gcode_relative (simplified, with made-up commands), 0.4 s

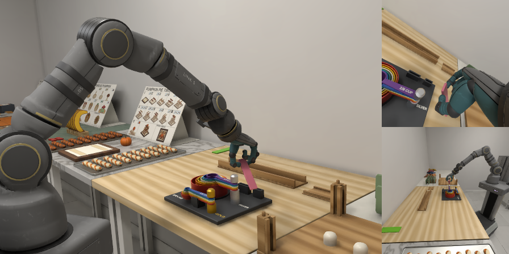R 544 -275 129, 13 10 -99, 72 -69 3, 9, tips 13 24 90, 15 54 92, 5 37 53. Base. Camera -445 -569 444, 90 40 -19, 40 -92 -6

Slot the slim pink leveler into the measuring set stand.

G91 G1 X22.9 Y-6.8 Z-2.6 A8.7 B-10.5 C-26.4 S0.0
